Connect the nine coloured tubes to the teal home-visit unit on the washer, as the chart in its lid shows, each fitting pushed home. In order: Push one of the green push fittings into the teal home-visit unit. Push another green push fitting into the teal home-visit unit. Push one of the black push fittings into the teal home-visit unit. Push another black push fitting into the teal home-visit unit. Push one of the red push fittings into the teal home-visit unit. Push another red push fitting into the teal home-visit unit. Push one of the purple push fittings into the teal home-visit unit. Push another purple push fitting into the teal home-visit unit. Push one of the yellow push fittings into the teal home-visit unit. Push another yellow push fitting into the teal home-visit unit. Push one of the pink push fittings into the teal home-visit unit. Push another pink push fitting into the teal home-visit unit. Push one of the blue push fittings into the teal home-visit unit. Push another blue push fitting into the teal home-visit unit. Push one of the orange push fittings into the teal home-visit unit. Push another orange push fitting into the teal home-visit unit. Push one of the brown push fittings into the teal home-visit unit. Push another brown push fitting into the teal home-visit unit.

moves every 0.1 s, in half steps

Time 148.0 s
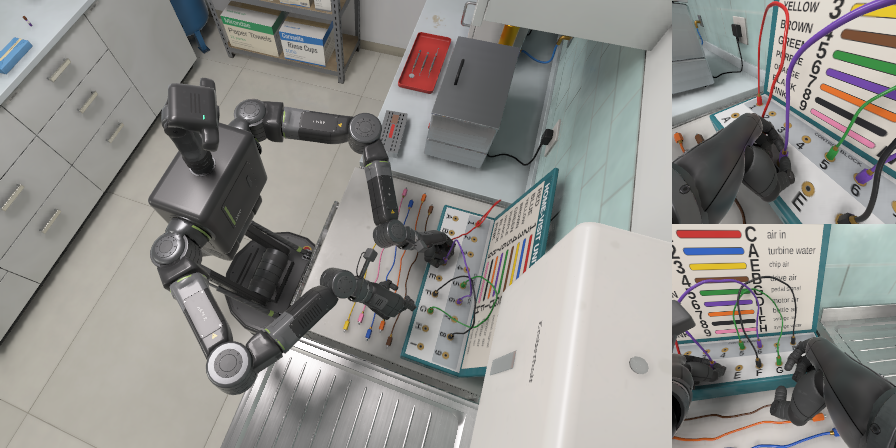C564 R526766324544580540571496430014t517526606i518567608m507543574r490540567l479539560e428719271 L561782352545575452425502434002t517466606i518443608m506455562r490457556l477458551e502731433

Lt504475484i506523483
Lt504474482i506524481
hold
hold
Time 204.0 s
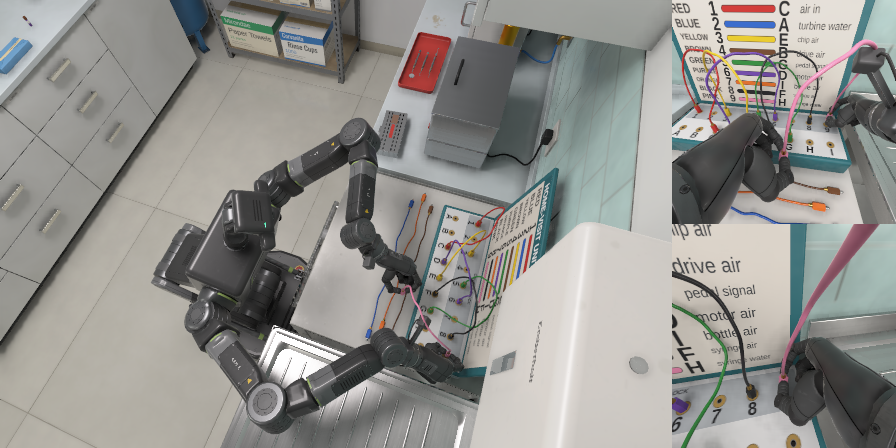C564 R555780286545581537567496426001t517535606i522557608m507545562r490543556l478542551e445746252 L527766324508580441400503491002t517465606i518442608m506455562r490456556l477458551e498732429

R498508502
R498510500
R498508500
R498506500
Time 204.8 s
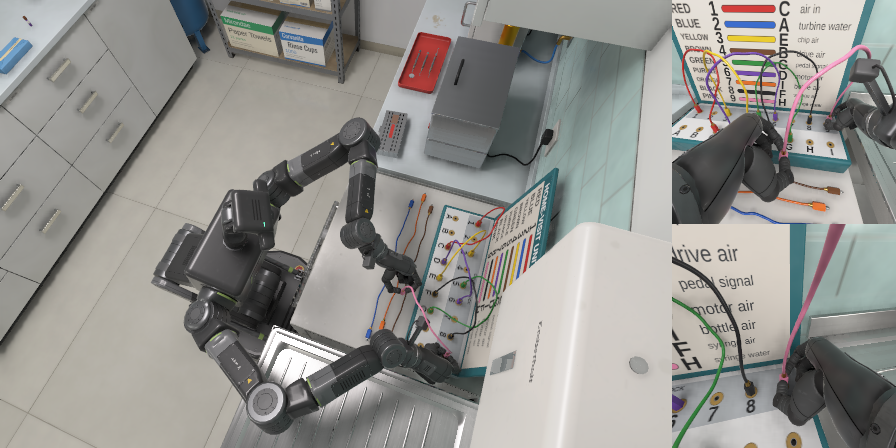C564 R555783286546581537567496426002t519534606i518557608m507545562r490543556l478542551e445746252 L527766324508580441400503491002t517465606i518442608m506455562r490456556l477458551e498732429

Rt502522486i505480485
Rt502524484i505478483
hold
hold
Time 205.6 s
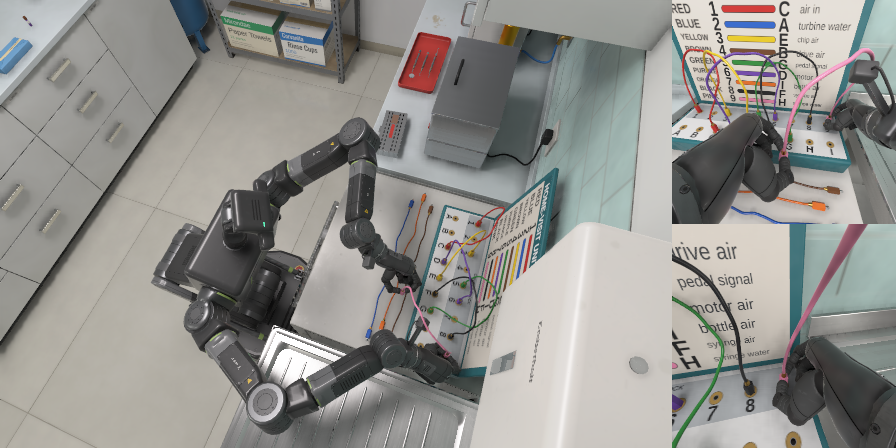C564 R555783286546581537567496426002t519534606i519557608m507545562r490543556l478542551e445747252 L526766324508580441400504491002t517465606i518442608m506455562r490456556l477458551e498732429

R498524502
R498526504
R500528504
R500528504
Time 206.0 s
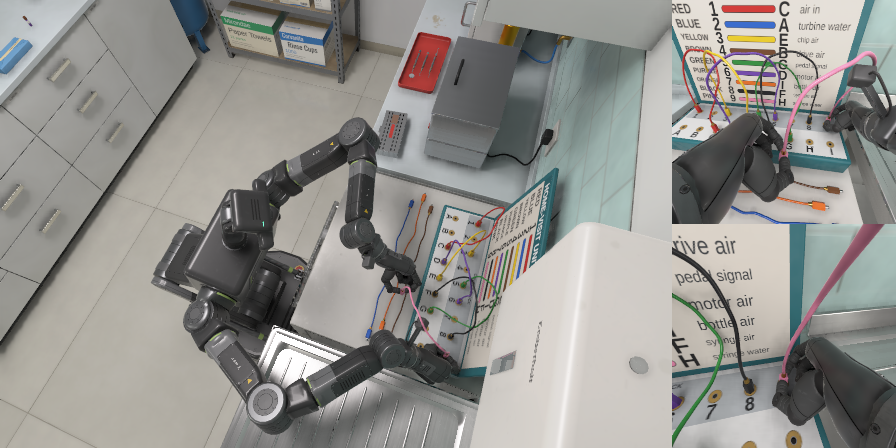C564 R555785286546581537567496426002t519534606i519557607m507545562r490543556l478542551e445747252 L526766324508580441400503491002t517465606i518442608m506455562r490456556l477458551e498732429

R500522504
R500520504
hold
Lt502489495i502512493l501500500
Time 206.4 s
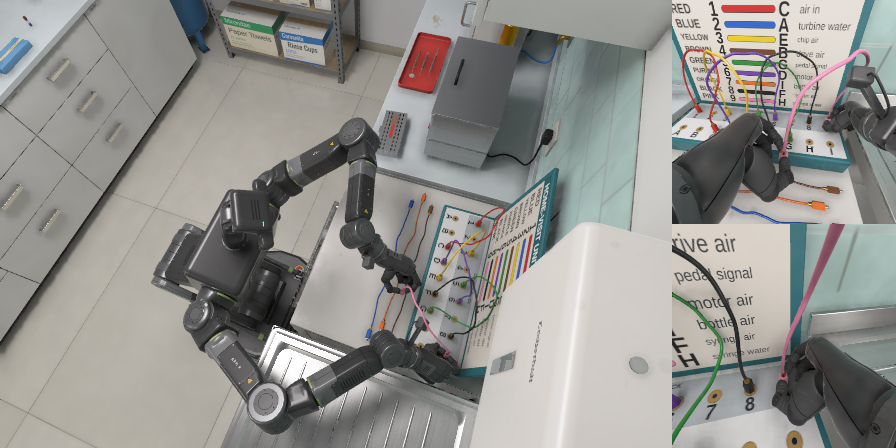C564 R555785286546580537567496426002t519534606i519557607m507545562r490543556l478542551e445748252 L526766324508580441400504491002t517465606i518442608m506455562r490456556l478458551e498732429

hold
hold
R498512502t501521487i504480487
R498504500t500510495i501491495
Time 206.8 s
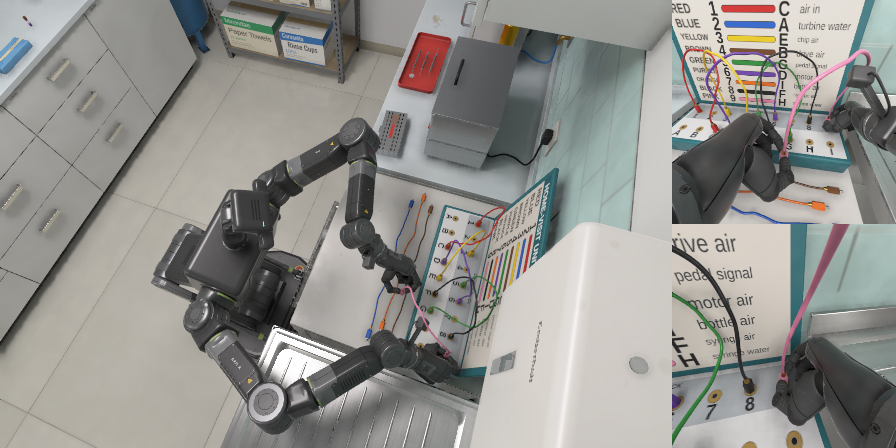C564 R555785286546581537567496426002t519534606i519557607m507545562r490543556l478542551e445748252 L527767324508580441400503491002t517466606i518443608m506455562r490456556l478458551e498732429

R498502500t500499500i500499500
R498500500i500501500
Rt500498500i500502500
R496498502t500497500i500503500
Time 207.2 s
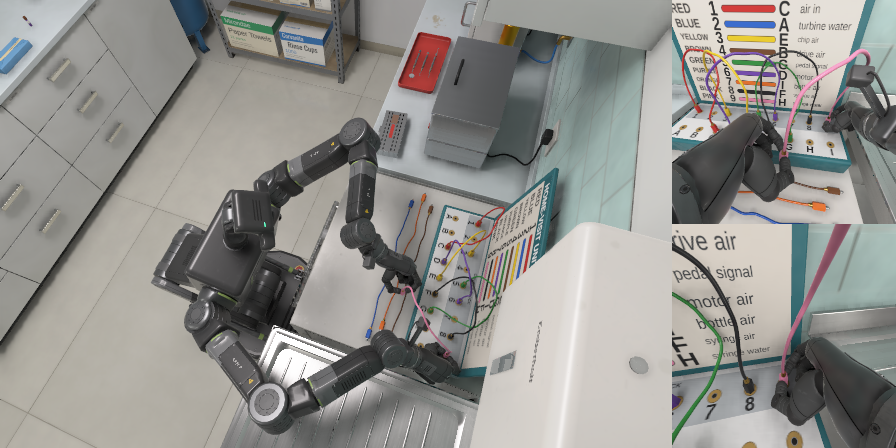C564 R555785286545581537567497426005t519532606i518559607m507545562r490543556l478542551e445747252 L527766324508580441400503491002t517466606i518443608m506455562r490456556l478458551e498732429

R496494502t500496501i500503500
R494490502t500498500i500503500m500499502r500499501l500499501
R490484497t499500500m500499506r500500503
R482480491m500498507r500499504l501498505
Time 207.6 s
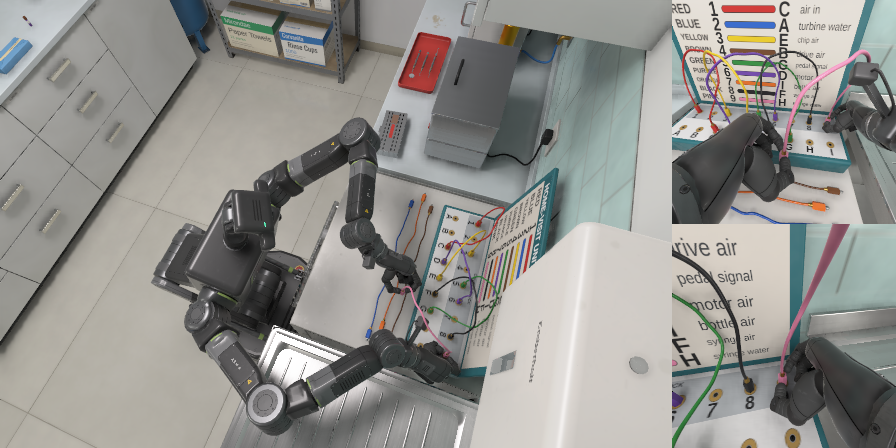C564 R554783286545581537567496426008t519530606i518562607m507544566r490543558l477541552e444747251 L527766324508580441400503491002t517466606i518443608m506455562r490456556l478458551e498732429

R469474486t498501500i499501500m500499507r500497504l501499503
R455470486m500500506r500498505l501499506 L498500498502498500500
R439464489500498500500r500500504 L499502488500488500500
R426462496500496500500r500501503l501499504 L501502478500474500500
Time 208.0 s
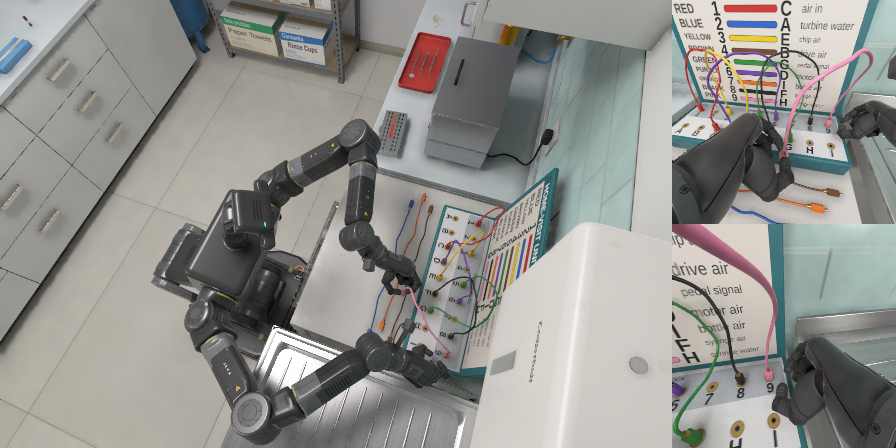C564 R545777283545581538568496427007t517531606i518563607m507543573r490541564l478539558e437744246 L527767323511580441401503486002t517466606i518443608m506455562r490456556l478458551e498731428

R412462502500496500500r500500502 L503504472500464500500
R406466509502496500500t500497500i500503500e434482467 L505504472500460500500
R407468513502494500500t500495500i500505500r500499501 L507506474500460500500
R415472514r500500501 L507506476500460500500
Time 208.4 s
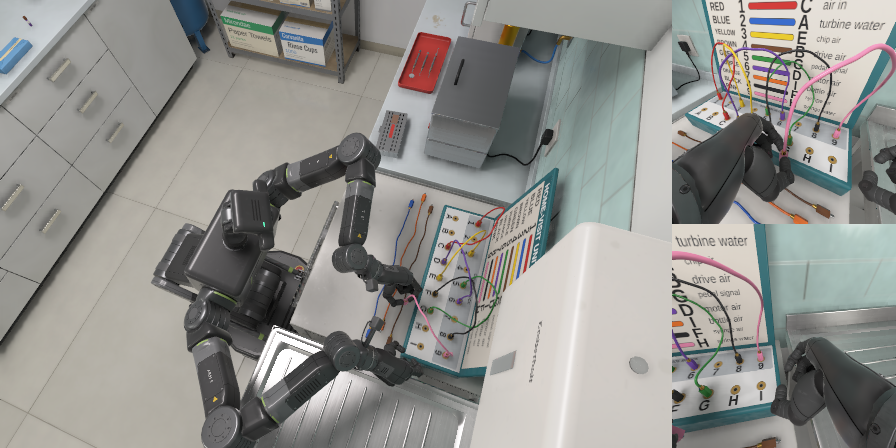C564 R526770285545580540570496429013t517527606i518567607m507543574r490540566l479539560e424741239 L529768317526580447409503459002t517466606i519443608m506455562r490456556l478458551e498727413

R427478514500496500500 L509510478500460500500e488490417
R441482513 L515510475500460500500
R452486510 L522512469500466498500
R464488508500498502500 L532520462500474500500
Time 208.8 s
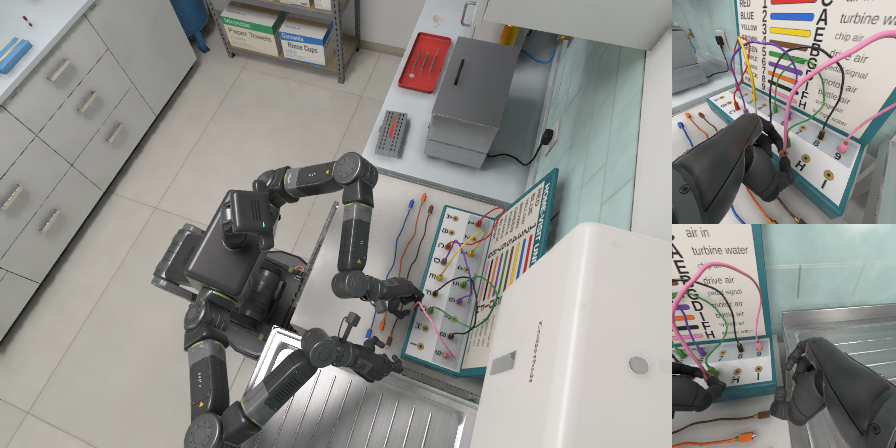C564 R515767287545580540571496429015t517526606i518568607m507543574r490540566l479539560e415740236 L533771311539580455422503438002t517466606i519443608m506455562r490456556l478458551e495726397

R480492505 L542524460500484500500
L548526466t502487494i503512492
L543520474t502485492i503515490
L531514484t502482490i504517488
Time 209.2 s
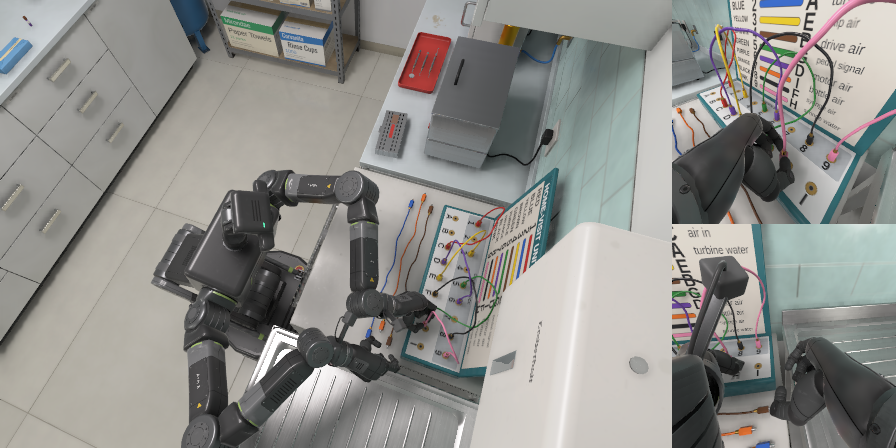C564 R513766287544580540571497430015t517526606i518568607m507543574r490540566l479539560e414740235 L542776304541581458425503434002t517466606i518443608m506455562r490456556l478458551e496733386

R498498504 L514506493t503480488i505519486
Lt502484491i503515489r500500499
L498498502t502488494i503512492m500499499l500500499
Lt501489494
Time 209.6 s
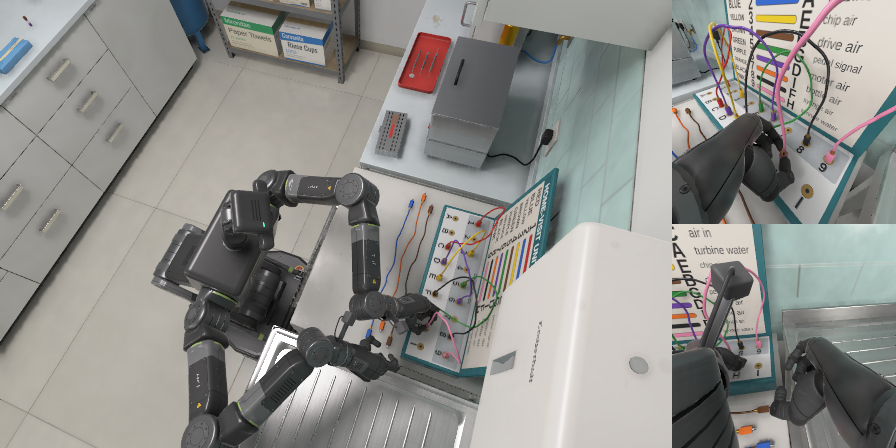C564 R513766287544580540571497430015t517526606i518568607m507543574r490540566l479539560e414740235 L543776303541580457425503434002t517466606i518443608m506454562r490456555l478458550e496734385

L500498502m501500500
Ll501500501
hold
hold
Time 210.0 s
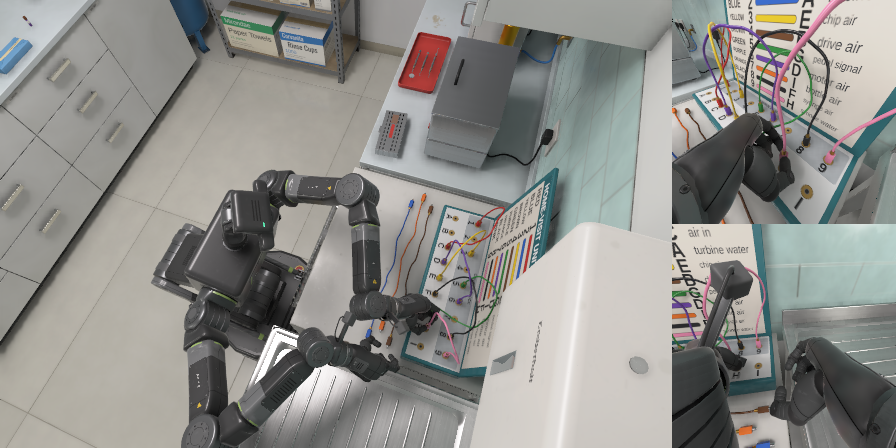C564 R513767287544580540571497430015t517526606i518568607m507543574r490540566l479539560e414740235 L543776303541580457425503434002t517466606i519443608m507455562r490456555l478458551e496734385

L498504504498500498500e500500500
L500514504498500496500e502504504
L500520504498500496500e504508504
L500520504e504510498
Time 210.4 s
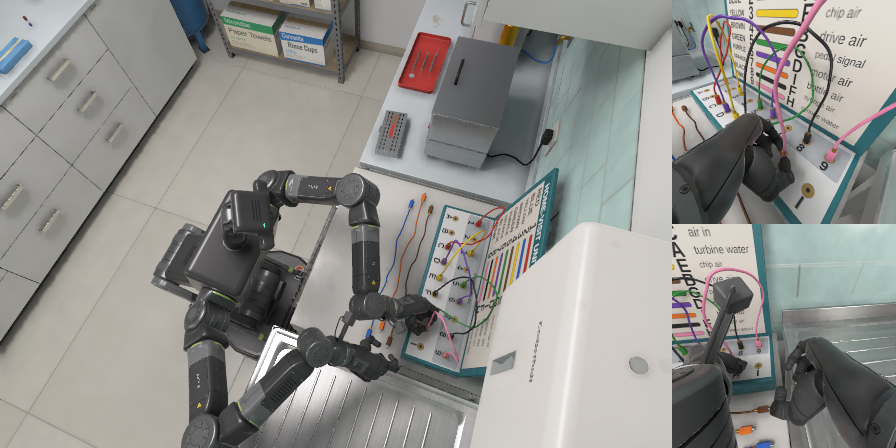C564 R513767287544580540571497430015t517526606i518568607m507543574r490540566l479539560e414740235 L544780303543579456425504434002t517466606i519443608m507455562r490456555l478458551e496734385

L500514502498500498500
L498510502t502487493i502512493m499500501
L498508502
L498508504
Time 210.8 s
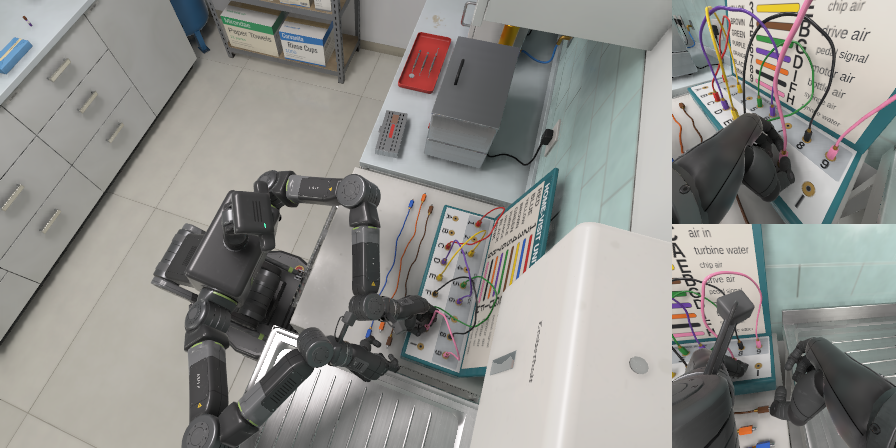C564 R513766287544580540571497430015t517526606i518568607m507543574r490540566l479539560e414741235 L544782303543578456425504434002t517466606i518443608m506455563r490456555l478458551e497735386

L498510504t502485492i503513492
L500512502t502483490i503516490
L500514502t502480489i504518489
Lt502478487i504520487
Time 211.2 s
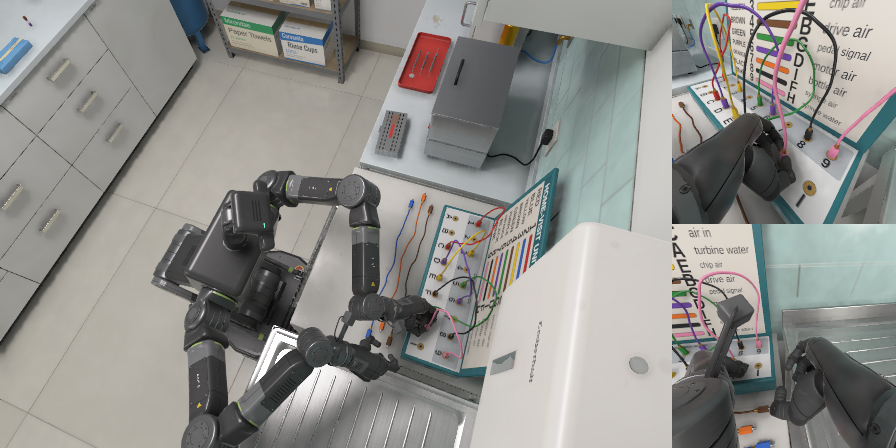C564 R513766287544580540571497430015t517526606i518568607m507543574r490540566l479539560e414741235 L543782304544578455425504434002t519465606i519442608m506455563r490456555l478458551e497736386

L500512502t502476484i505522484
Lt502475483i505523483
hold
hold
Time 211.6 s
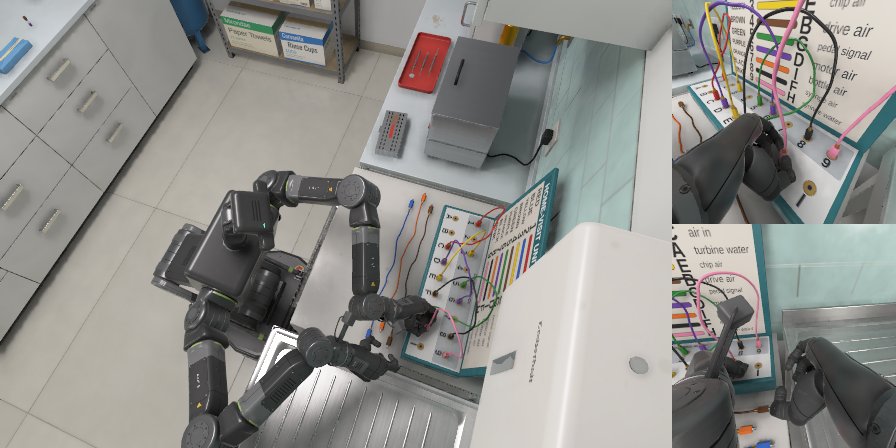C564 R513767287544580540571497430015t517526606i518568607m507543574r490540566l479539560e414741235 L544783304544578455425504434002t519465606i519442608m506455563r490456555l478458551e497736386

hold
hold
L500508502513500511500
L500508500525500521500
L500506500529500527500
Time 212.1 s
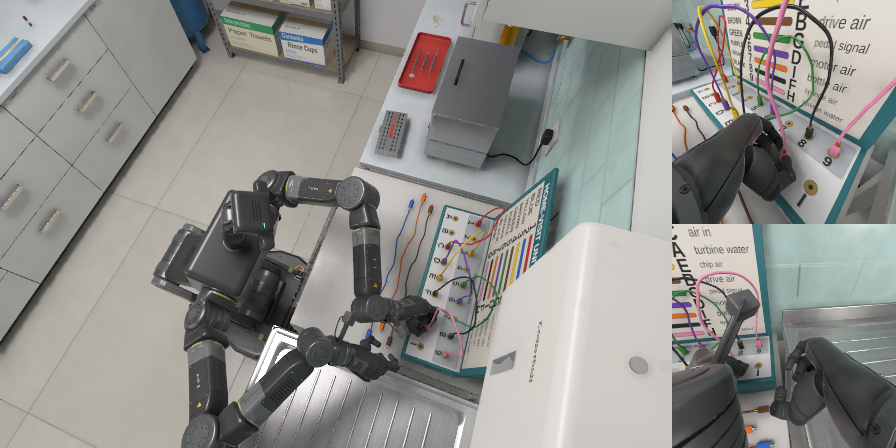C564 R513767287544580540571497430015t517526606i518568607m507543574r490540566l479539560e414741235 L544783304538584462425504434002t520465606i519442608m506455563r490456555l478458551e496736383

L498506502531500526500e494526456
Re496494500 L498506502531500528500
L498508504529500527500e489538450
L496514504519500517500e496536466
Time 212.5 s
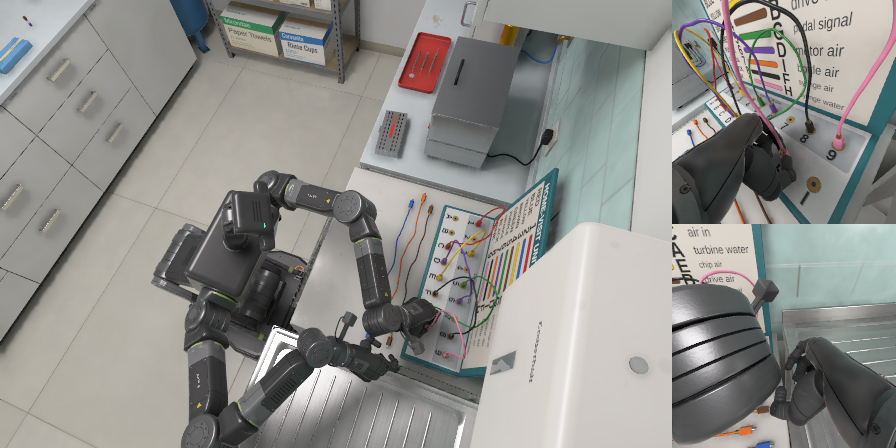C564 R513766287544580540571497430015t517526606i518568607m507543574r490540566l479539560e413740235 L543783304522595480424504435002t520465606i519442608m506455563r490456555l478458551e494740374

L496520506e505532488
L496524504e508526496
L498526502e508526498
L500530502
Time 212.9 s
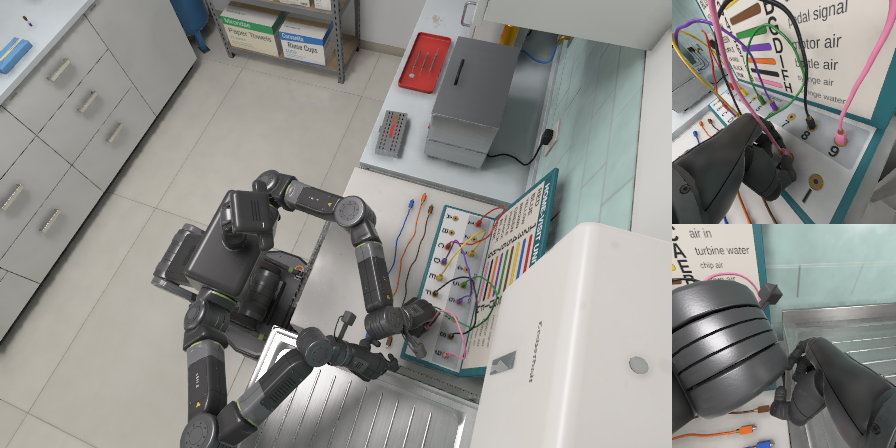C564 R513766287544580540571497430015t517526606i518568607m507543574r490540566l479539560e414740235 L543785304520597483424504435002t520465606i519442608m506455563r490456555l478458551e495745373

L500524502
L500526502
L502528502
hold
hold
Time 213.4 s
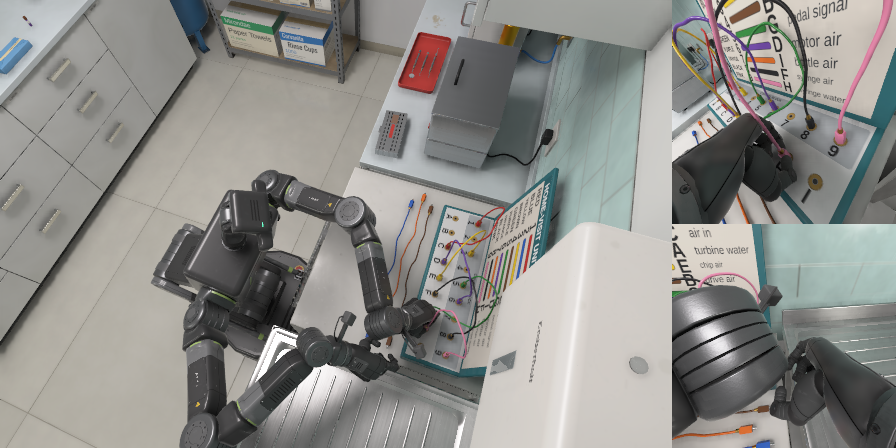C564 R513766287544580540571497430015t517526606i518568607m507543574r490540566l479539560e414740235 L543785304520596483424504435002t520466606i519442607m506455563r490456555l478458551e495745373

hold
Rt499494500i499506500 L500516502t500486493i502513493
Rt498489502i498511502 L500506502t500500501i500501500
Rt497485510i497515510 L502502502t500501500i499499500
Rt499486515i499513516 L500498502t500502500i497498500
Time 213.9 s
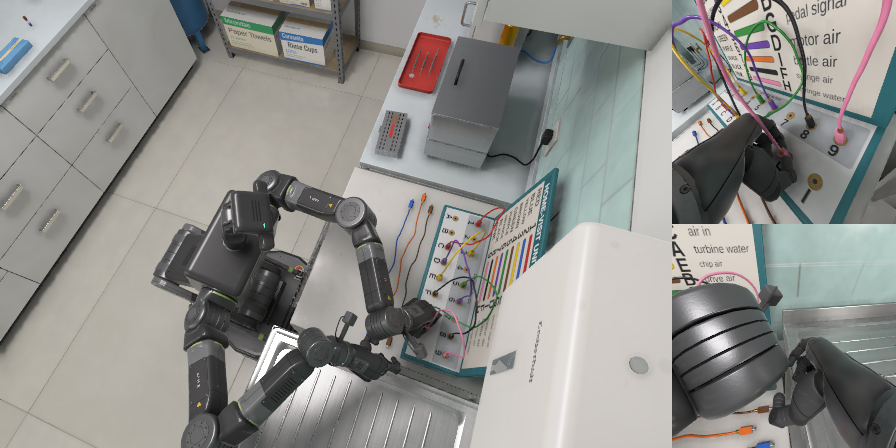C564 R513767287543580540571497430031t516515610i515580612m507543574r490540566l479539560e414740235 L543785304519597483424504435003t520466606i520442607m506455563r490456555l478458551e495746373

Rt501490513i500507512 Lt500503500i499498500
Rt501495507i500505506 L496492504t500503500i499497500
Rt500499503 L496492502r500500501
Rt499499501 L496492502t499500500i500497500m500501505r500501502l500501501
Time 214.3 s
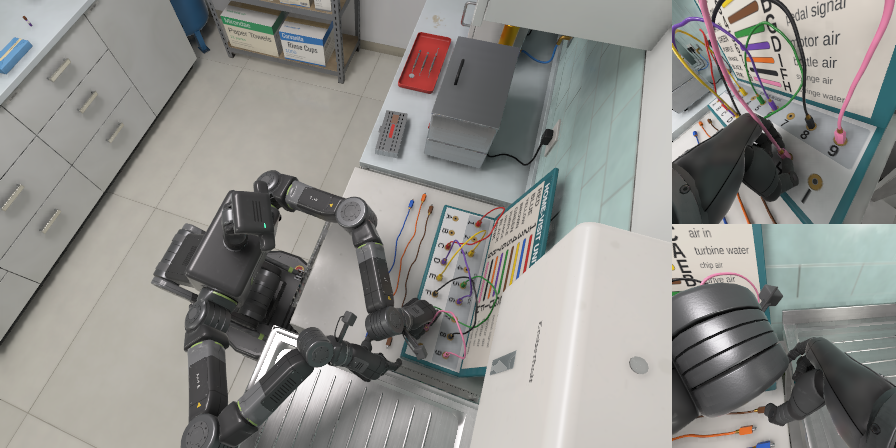C564 R513766287544580540571497430047t516505624i515590625m507543574r490540566l479539560e413740235 L543785304519597484424504435008t520470606i518439607m506455563r490456556l478458551e495745373

L498488502t498500500i500498500m500502507r500501504l501502505
L498482502m500502508r500502507l500502504
Rt500499500 L496474502t498500501m500500506r500501503l501502506
L492470504r500502504
